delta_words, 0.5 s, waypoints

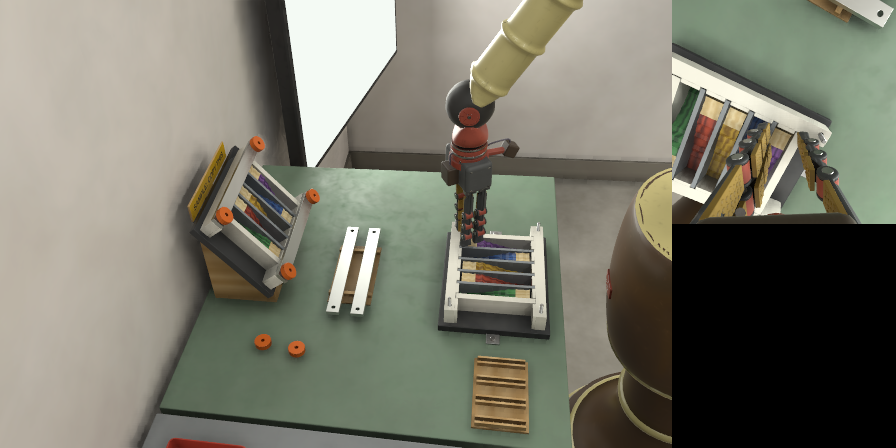R 173 941 1059, 1 100 0, -31 0 95, 32. Base. Camera 1022, -6 65 76, 100 8 0

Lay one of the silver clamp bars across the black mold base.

R left 150 down 1 ccw 48 tipleft 1
